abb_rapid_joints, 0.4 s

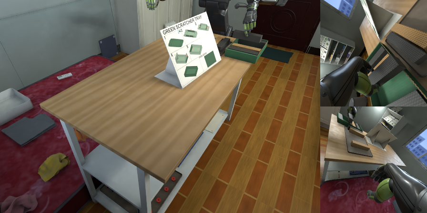R joints -6 56 32 109 94 -86 -38, 377 -398 926, 10 13 -99, 69 70 16, 36, tips 15 21 124, 21 72 125, 4 72 125, -12 73 122, -27 74 109. L joints 37 72 -38 114 44 -72 28, 481 405 888, 3 30 -95, -100 7 -1, 20, tips 15 -22 124, 15 -71 125, 7 -45 63, -10 -42 56, -22 -42 51. Torso joints 371. Base. Camera 1966 592 1384, -67 -39 -63, -50 87 0
T_ROB_R: MoveAbsJ [-6.2,56.2,32.0,109.4,93.9,-85.7,-37.6], vmax, fine, tool0;
T_ROB_R: g_MoveTo 36.0;
T_ROB_R: Set_thumb [14.6,21.1,124.1];
T_ROB_R: Set_index [21.1,72.3,125.4];
T_ROB_R: Set_middle [4.3,71.9,125.2];
T_ROB_R: Set_ring [-12.2,72.7,121.8];
T_ROB_R: Set_little [-27.2,74.4,109.3];
T_ROB_L: MoveAbsJ [37.5,71.7,-38.3,113.9,44.0,-71.7,28.3], vmax, fine, tool0;
T_ROB_L: g_MoveTo 20.4;
T_ROB_L: Set_thumb [15.2,-22.3,124.0];
T_ROB_L: Set_index [15.1,-70.7,125.2];
T_ROB_L: Set_middle [6.6,-44.8,62.5];
T_ROB_L: Set_ring [-10.5,-42.3,56.0];
T_ROB_L: Set_little [-22.0,-41.7,50.7];
Set_torso [371.0];
Set_base [0.0,0.0,0.0];

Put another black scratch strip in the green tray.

T_ROB_R: Set_thumb [14.7,20.2,124.1];
T_ROB_R: Set_index [21.2,72.5,125.3];
T_ROB_R: Set_middle [4.0,71.9,125.0];
T_ROB_R: Set_ring [-12.3,73.5,121.8];
T_ROB_R: Set_little [-27.4,74.1,109.3];
T_ROB_L: MoveAbsJ [36.0,73.8,-38.0,111.3,45.3,-67.9,26.3], vmax, fine, tool0;
T_ROB_L: g_MoveTo 5.0;
T_ROB_L: Set_thumb [16.1,-35.4,121.3];
T_ROB_L: Set_index [16.7,-57.0,122.2];
T_ROB_L: Set_middle [6.6,-44.3,63.2];
T_ROB_L: Set_ring [-10.7,-42.5,55.9];
T_ROB_L: Set_little [-21.3,-40.9,51.4];
Set_base [0.0,-0.1,0.0];
